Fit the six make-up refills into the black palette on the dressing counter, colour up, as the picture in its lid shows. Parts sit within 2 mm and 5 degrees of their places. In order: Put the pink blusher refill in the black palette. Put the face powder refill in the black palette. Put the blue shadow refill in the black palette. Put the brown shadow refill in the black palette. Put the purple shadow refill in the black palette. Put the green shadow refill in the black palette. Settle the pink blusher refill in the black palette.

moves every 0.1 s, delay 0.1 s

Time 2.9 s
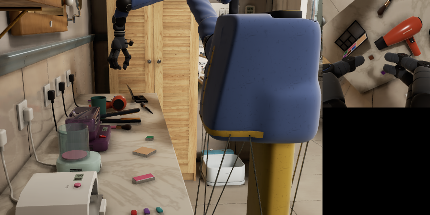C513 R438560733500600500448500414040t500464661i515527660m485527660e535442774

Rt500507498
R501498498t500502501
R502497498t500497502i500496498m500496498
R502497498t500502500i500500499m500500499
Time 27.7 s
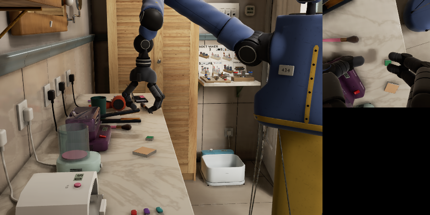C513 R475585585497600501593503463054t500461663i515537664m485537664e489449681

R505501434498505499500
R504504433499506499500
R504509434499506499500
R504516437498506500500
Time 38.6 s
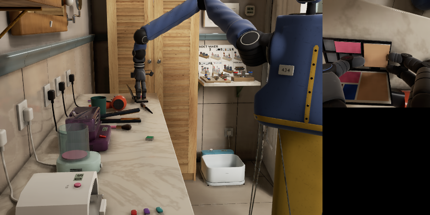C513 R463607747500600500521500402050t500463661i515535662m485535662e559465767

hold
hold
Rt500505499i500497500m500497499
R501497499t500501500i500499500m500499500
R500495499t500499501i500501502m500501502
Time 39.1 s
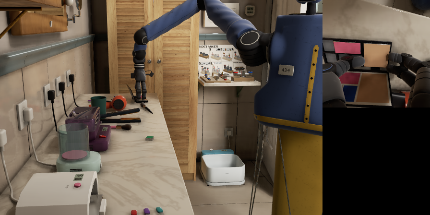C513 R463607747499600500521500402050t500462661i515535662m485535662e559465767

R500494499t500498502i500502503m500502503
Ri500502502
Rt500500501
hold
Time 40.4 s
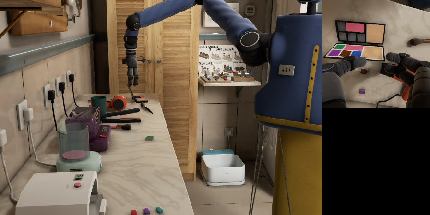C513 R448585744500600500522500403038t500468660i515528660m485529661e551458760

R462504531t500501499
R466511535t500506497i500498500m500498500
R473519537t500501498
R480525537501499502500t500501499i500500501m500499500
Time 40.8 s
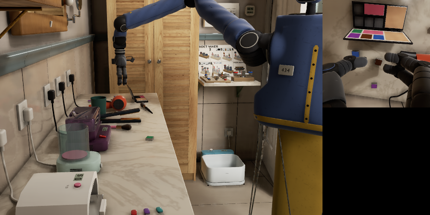C513 R433589759501600499522499402034t500470658i515526660m485527660e538463757

R485526533t500502499i500499499m500498499
R489524529t500504500i500499500m500499500
R493520520t500502500i500498500m500499500
R496515512t500501501i500500501m500501501
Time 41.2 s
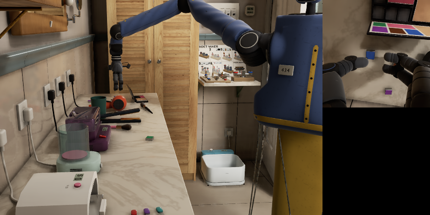C513 R428600771500600499523499403031t500472658i515525660m485525660e532470757

R499507505
R501501502i500501500
hold
hold
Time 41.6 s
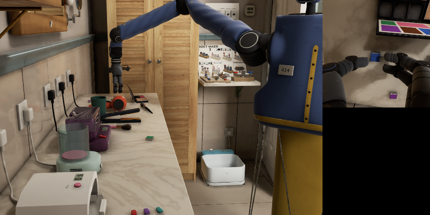C513 R427602772500600500523500403032t500472659i515526660m485526660e531471757

hold
hold
R501499500
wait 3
R500504499
R499509499
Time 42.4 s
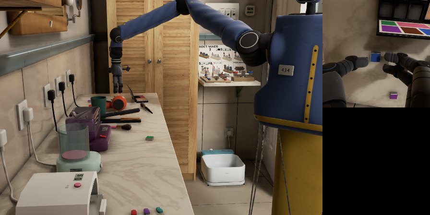C513 R427602772499600500523500403032t500472659i515526660m485526660e531471757

R499512499
R499512499
R500511498
R501508499t500505500i500496500m500495500
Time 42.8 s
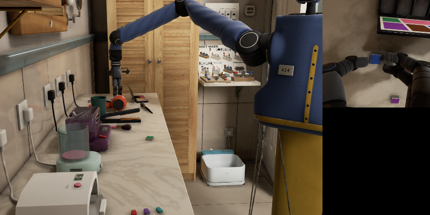C513 R426608772500600500523500403032t500472659i515526660m485526660e529475757

Ri500495500
Rt500505500i500495500m500494500
R501498499t500503500i500495500m500494500
Rt500498500i500499500m500499500
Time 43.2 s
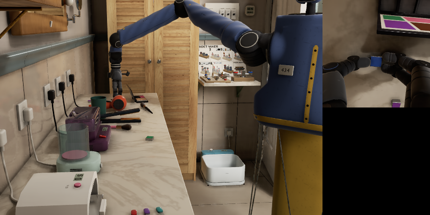C513 R426610772500600500523500403022t500477659i515522660m485521661e529475757

Rt500500498i500499499m500499498
Rt500502498i500499499m500499498
Rt500504499i500498499m500497499
hold
R501496499i500497499
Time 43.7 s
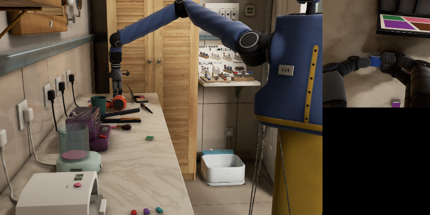C513 R426610772499600500523500403021t500477658i515521660m485520660e529475757

R503487495
R506474490499500499500i500497499
R512461482t500504498i500497499m500497499
R517455474499500500500e516481500
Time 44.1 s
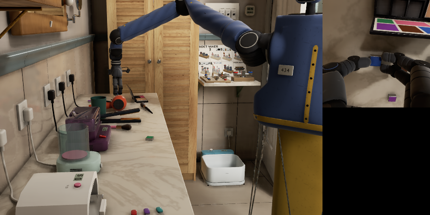C513 R428601768500600499523499403020t500477659i515520660m485520660e533469757

R524454472498501500500t500505498i500496499m500496499e523480503
R531458474e527480504
R542470483498500499500t500506497i500495498m500495498e533483507
R551484492498500499500
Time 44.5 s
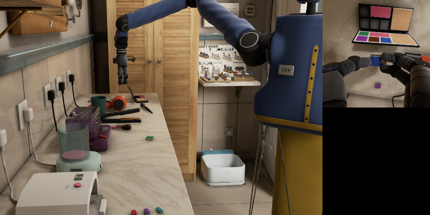C513 R441584758499600498523498403020t500477659i515520660m485520661e548459759

R552505500
R544523503498500498500
R528538502497500498500
R512542501
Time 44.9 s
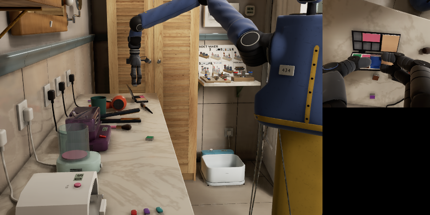C513 R458592759500600496522496403020t500477659i515520660m485520661e561460765

R504536499499501499500
R502525498
R501511499499500500500
R501502499
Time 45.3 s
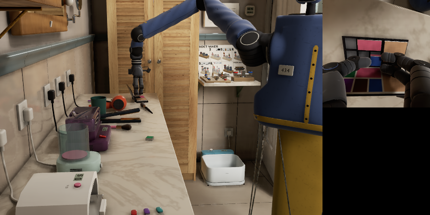C513 R459604759501600494522494403020t500477659i515520660m485520661e559466768

hold
hold
R500499499
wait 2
R500499498
hold
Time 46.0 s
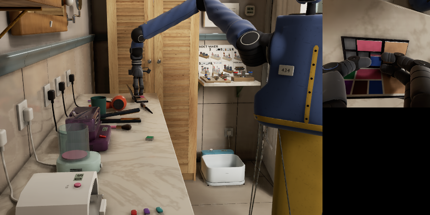C513 R459604759501600494522493403020t500477659i515520660m485520661e559466768

hold
hold
R501499499
R501502500
R501504500
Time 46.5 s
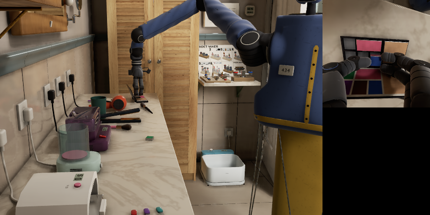C513 R459605759501600494522493403020t500477659i515520660m485520661e558466768

R500504500501499500500
R500503499
R501503499
R501503499
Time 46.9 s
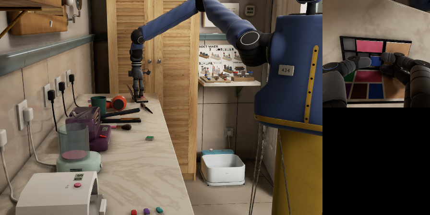C513 R459607759501600494523494403020t500477659i515520660m485520661e557467768

hold
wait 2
R500498499t500503499i500497499m500497499
R500497499t500501500i500499500m500499500
Rt500498500i500502500m500502500
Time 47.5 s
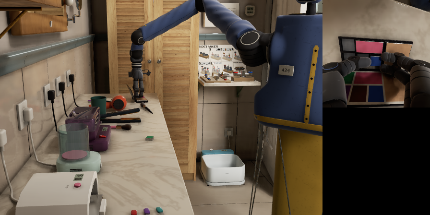C513 R459607759501600494523494403020t500477659i515520660m485520661e557467768

R501497499t500497500i500503500m500503500
Rt500496500i500505500m500505500
Rt500498500
Ri500502500
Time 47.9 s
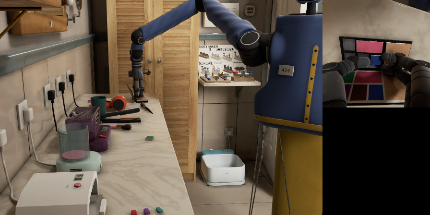C513 R459607759501600494523494403027t500474659i515523660m485523661e558467768

hold
R500497499500501500500m500500499
R500487499500504500500
R500476499501509500500t500499500i500502500m500502500
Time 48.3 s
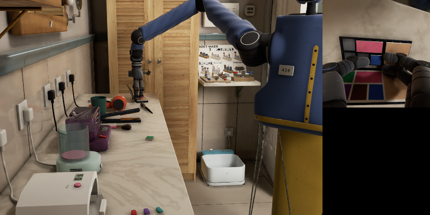C513 R459605759501600494520494402028t500473659i515525660m485524660e558466768

R499466498501518499500m500502500
R496463496501526499500e502500501
R487466494501530499500
R477472492501530499500
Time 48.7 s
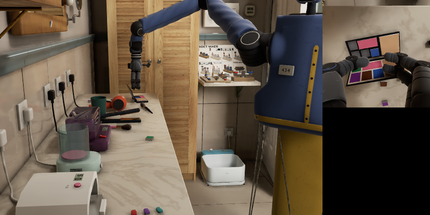C513 R457591758500600496487496401031t500473659i515526661m485526660e561464768

R468481489501530498500
R464488487501531498500
R462494486501531499500
R462498487501531499500
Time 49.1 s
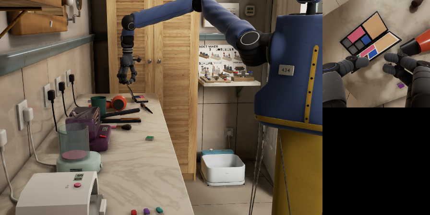C513 R442586754501600497445497416031t500473659i515526661m485526660e549469765

R463503487501530500500e458511484
R465508487502530500500e459508482
R471515489502530500500e463507482
R478522491501530500500e470515489
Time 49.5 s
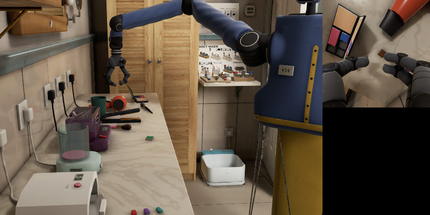C513 R428589749501600498415500448031t500473659i515526661m485526660e534472759

R488526495501531501500
R496524499501530501500
R501521501501527501500
R502515500501521501500
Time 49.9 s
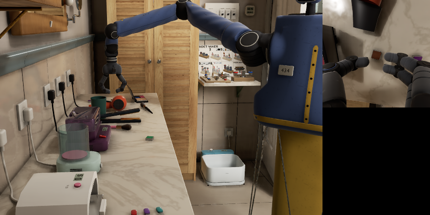C513 R424600748500600499401500488031t500473659i515526661m485526660e530480760

R502508498501512501500
hold
hold
R501498500500500500500
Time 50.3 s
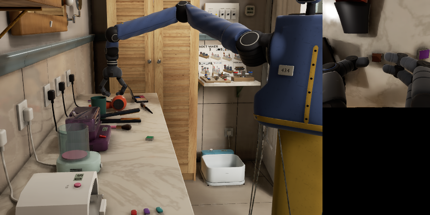C513 R424602748500600500400500499031t500473659i515526661m485526660e530481761

R500500500
R499508501
R498516501
R498516501
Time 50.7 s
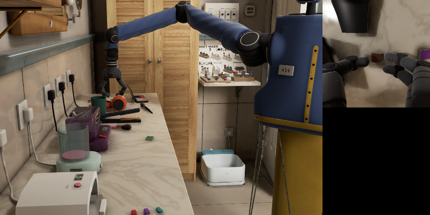C513 R424606748500600500400500499031t500473659i515526661m485526660e529483760

R500511500t500505500i500495500m500496500
Rt500506500m500495500
R502499499i500494500m500495500
Rt500498500i500494500m500495500
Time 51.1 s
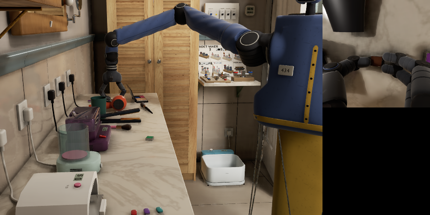C513 R424609748500600500400500499022t500478659i515522661m485522660e528484760

Rt500498499i500499499m500500499
Rt500501498i500499499m500499499
Rt500504498i500498498m500498499
Rt500504499
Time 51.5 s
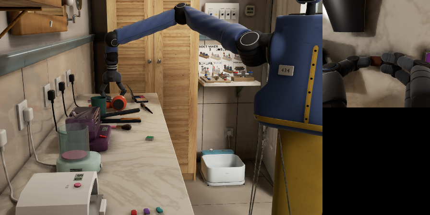C513 R423609748500600500400500499021t500477658i515520660m485520659e528484760

Ri500497499m500497499
Rt500505498i500496499m500497499
Rm500496499
Ri500495498
hold
R502499500
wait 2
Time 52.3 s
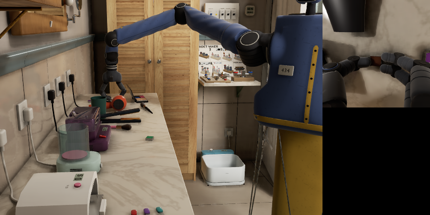C513 R424609748500600500400500499020t500477658i515520660m485520660e528484761

hold
R498486504
R496472509
R496457515499500500500
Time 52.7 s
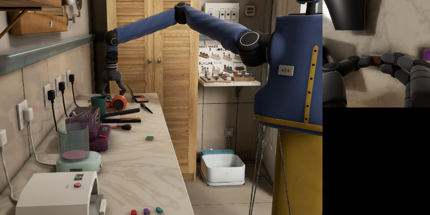C513 R423604750500600500400500499020t500477659i515520660m485520660e529482760

R497451518499498500500
R503457517499490500500e501478491
R510469513499480500500e503469487
R515479511500472500500e506469488
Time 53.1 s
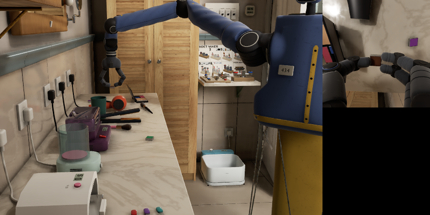C513 R423588757500600498401500485020t500477659i515520660m485520660e532471757

R518484509500469500500
R521489507499468500500
R523492507499468501500
R524494507499468501500e514489501
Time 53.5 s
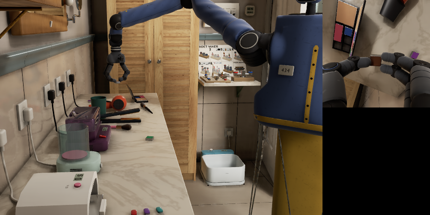C513 R431583761500600498418499442020t500477659i515520660m485520660e539460755

R524495506499468500500t500506497m500496498e512492502
R524497505499468500500e511490500
R524499505499469501500
R524501504499469501500
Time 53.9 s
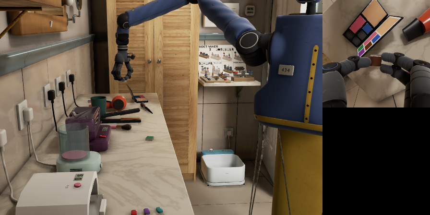C513 R441583763500600497453497412020t500477659i515520660m485520660e547454756

R524502504499468501500
R523504504499468501500
R523506504499469501500
R523512504499471501500
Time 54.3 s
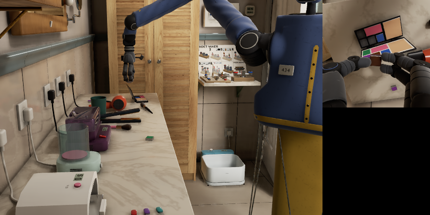C513 R451585765501600495497495400020t500477659i515520660m485520660e553448754

R521518504499475501500
R516529503499485501500
R510537501500494500500
R504535500500499500500
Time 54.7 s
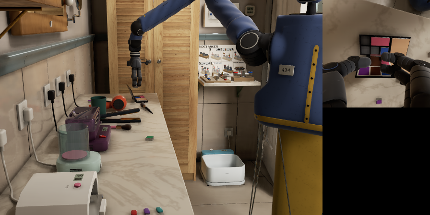C513 R457597767501600494522494403020t500477659i515520660m485520660e553450756

R501524500
R501511499
R501502499500500500500
R501498499
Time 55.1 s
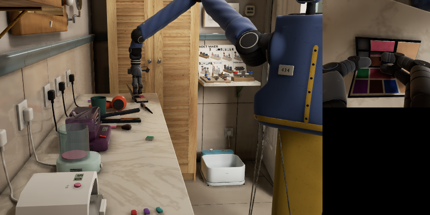C513 R457604767501600494522494403020t500477659i515520660m485520660e552454758

hold
hold
R500501500500501500500
R501503500
R501505499
